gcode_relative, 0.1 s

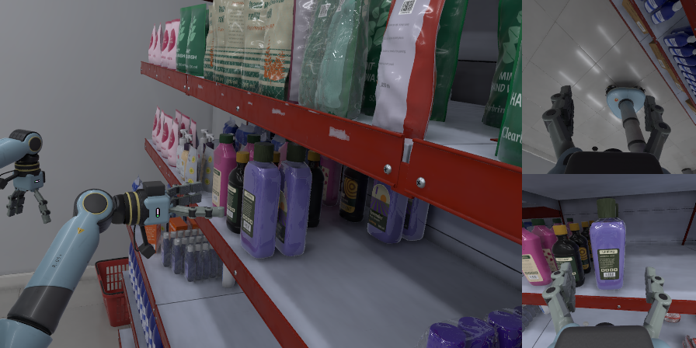R 494 -419 1250, 77 -64 0, -64 -77 0, 104. L 614 241 1034, 0 0 -100, 0 -100 0, 104. Camera -275 -827 1546, 90 35 -26, 38 -92 7

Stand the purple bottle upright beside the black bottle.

T1 G91 G1 X-0.4 Y0.4 Z0.3 A0.0 B-0.2 C0.1 S103.5
